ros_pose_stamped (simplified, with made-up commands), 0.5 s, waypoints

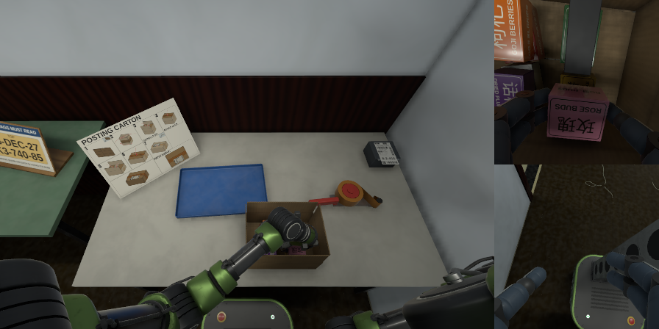R -37 -286 115, -58 2 -81, -19 97 15, 67, tips 0 -43 145, 12 41 146, -12 41 147. L 342 -176 106, 0 0 -100, 0 -100 0, 55, tips 0 37 145, 12 -35 146, -12 -35 147. Base. Head 0 55. Camera 104 -3 959, 57 0 -82, 0 -100 0
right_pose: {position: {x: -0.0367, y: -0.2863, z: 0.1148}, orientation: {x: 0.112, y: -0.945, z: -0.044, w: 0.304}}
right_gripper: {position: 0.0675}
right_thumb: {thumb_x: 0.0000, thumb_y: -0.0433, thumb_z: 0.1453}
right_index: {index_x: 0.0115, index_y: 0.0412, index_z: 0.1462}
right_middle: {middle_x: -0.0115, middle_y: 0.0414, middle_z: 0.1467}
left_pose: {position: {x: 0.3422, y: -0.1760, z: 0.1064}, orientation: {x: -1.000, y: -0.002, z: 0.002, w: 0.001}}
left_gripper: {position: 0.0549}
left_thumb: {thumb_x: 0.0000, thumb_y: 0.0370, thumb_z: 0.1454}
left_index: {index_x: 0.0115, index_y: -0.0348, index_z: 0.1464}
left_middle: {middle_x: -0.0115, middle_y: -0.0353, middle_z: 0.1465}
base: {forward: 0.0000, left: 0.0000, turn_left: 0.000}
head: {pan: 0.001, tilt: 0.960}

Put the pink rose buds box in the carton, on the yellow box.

right_pose: {position: {x: -0.0366, y: -0.2862, z: 0.1148}, orientation: {x: 0.112, y: -0.945, z: -0.044, w: 0.305}}
right_gripper: {position: 0.0684}
right_thumb: {thumb_x: 0.0000, thumb_y: -0.0434, thumb_z: 0.1452}
right_index: {index_x: 0.0115, index_y: 0.0415, index_z: 0.1462}
right_middle: {middle_x: -0.0115, middle_y: 0.0417, middle_z: 0.1467}
left_pose: {position: {x: 0.3424, y: -0.1760, z: 0.0763}, orientation: {x: -1.000, y: -0.003, z: 0.000, w: -0.001}}
left_gripper: {position: 0.0403}
left_thumb: {thumb_x: 0.0000, thumb_y: 0.0274, thumb_z: 0.1434}
left_index: {index_x: 0.0115, index_y: -0.0264, index_z: 0.1454}
left_middle: {middle_x: -0.0115, middle_y: -0.0275, middle_z: 0.1455}
base: {forward: -0.0001, left: -0.0001, turn_left: 0.000}
head: {pan: 0.003, tilt: 0.960}
